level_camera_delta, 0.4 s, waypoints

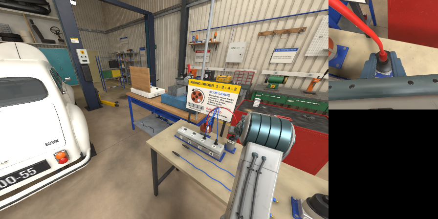R 512 503 642, 31 71 64, 90 0 -43, 27. Base. Camera 655, 0 43 90, 100 0 0

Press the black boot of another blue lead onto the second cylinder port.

R496494494500499501502 B500500500
